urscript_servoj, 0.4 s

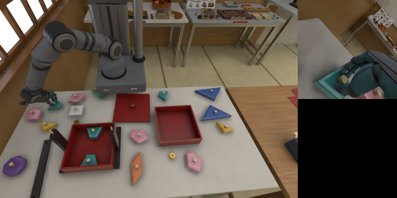R joints 40 49 -20 98 -19 57 136, 188 -364 43, 0 0 -100, -100 -2 0, 20, tips 13 23 104, 20 55 105, 6 56 105. Torso joints 593. Base. Camera 786 114 754, -63 10 -77, 11 99 4
servoj([0.6975, 0.8596, -0.3457, 1.7130, -0.3231, 0.9940, 2.3787])
rq_move(191)
set_thumb([0.013, 0.023, 0.104])
set_index([0.020, 0.055, 0.105])
set_middle([0.006, 0.056, 0.105])
set_torso([0.593])
set_base([0.000, 0.000, 0.0000])

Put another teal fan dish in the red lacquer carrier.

servoj([0.6977, 0.8642, -0.3449, 1.7116, -0.3225, 0.9898, 2.3807])
rq_move(231)
set_thumb([0.013, 0.029, 0.104])
set_index([0.020, 0.047, 0.105])
set_middle([0.006, 0.050, 0.105])
set_base([0.000, 0.000, -0.0003])
